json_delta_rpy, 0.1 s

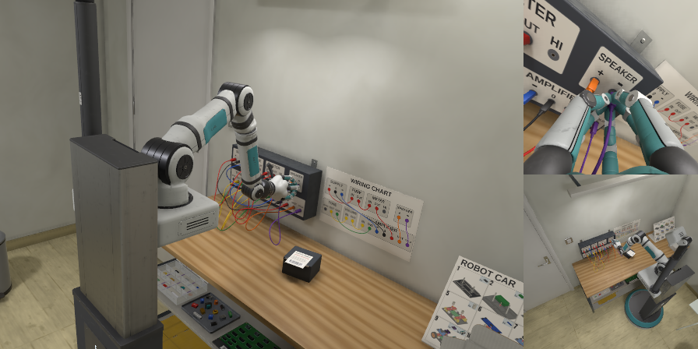R 784 143 1030, 98 0 -17, -6 -95 -30, 7, tips 0 -9 146, 10 -3 146, 7 11 147, -9 9 146, -11 -4 146. Base. Camera -544 -926 1688, 68 65 -34, 71 -70 9

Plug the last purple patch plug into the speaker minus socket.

{"arm": {"position": {"x": 3.3, "y": -0.4, "z": 0.2}, "grip": 0.21, "thumb": {"thumb_x": 0.0, "thumb_y": 2.1, "thumb_z": -3.1}, "index": {"index_x": -2.2, "index_y": 1.1, "index_z": -5.2}, "middle": {"middle_x": -2.3, "middle_y": -1.9, "middle_z": -5.1}, "ring": {"ring_x": 1.8, "ring_y": -2.3, "ring_z": -5.1}, "little": {"little_x": 3.0, "little_y": 1.0, "little_z": -5.1}}}
